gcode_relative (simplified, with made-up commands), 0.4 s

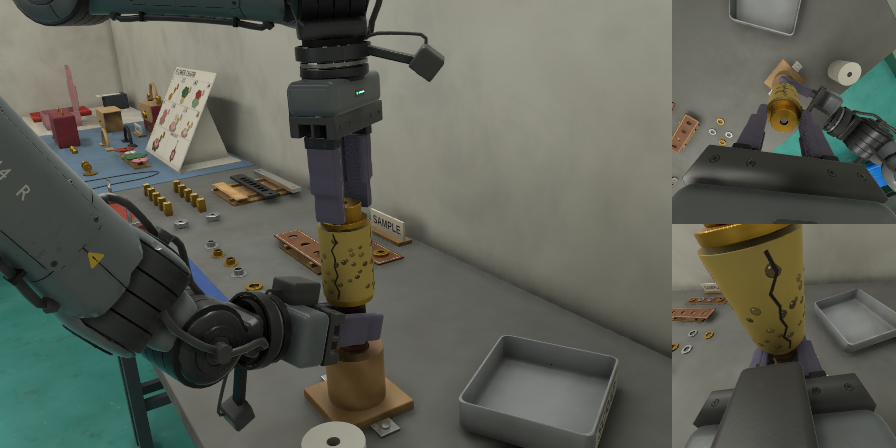R 308 -55 100, 87 36 -34, 38 -93 0, 34. L 304 -58 234, 0 0 -100, -80 -59 0, 45. Base. Camera 67 -605 417, 36 87 -33, 91 -41 -7

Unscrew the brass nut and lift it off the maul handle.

T1 G91 G1 X0.0 Y0.0 Z0.0 A0.0 B0.0 C0.0 S22.4
T2 G91 G1 X-0.6 Y0.0 Z0.5 A-0.4 B-0.2 C-0.6 S24.1
